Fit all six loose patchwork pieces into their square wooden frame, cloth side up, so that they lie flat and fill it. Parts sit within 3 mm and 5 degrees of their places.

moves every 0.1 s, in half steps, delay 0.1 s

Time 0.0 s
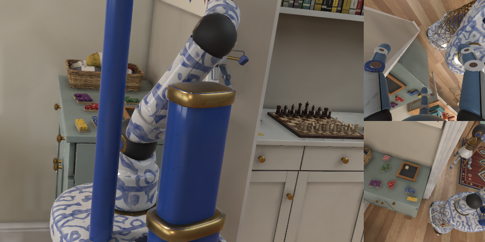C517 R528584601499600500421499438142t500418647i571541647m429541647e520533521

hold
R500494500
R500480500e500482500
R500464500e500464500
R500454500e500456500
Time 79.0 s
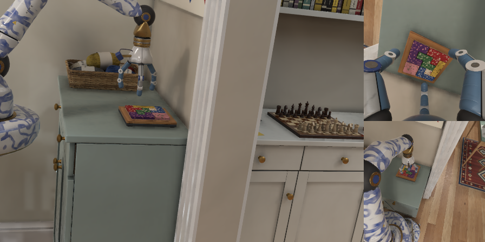C517 R473605680500600499482501598110t500437647i554531647m445532647e397517662

hold
hold
hold
hold
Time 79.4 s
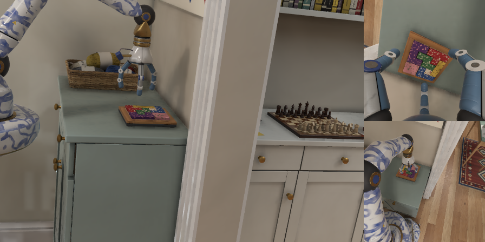C517 R473604680500600499482501598110t500437647i554531647m445532647e397517662

hold
hold
hold
hold
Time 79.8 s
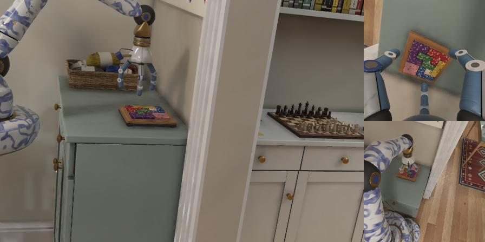C517 R473604680500600499482501598110t500437647i554531647m445532647e397517662

done
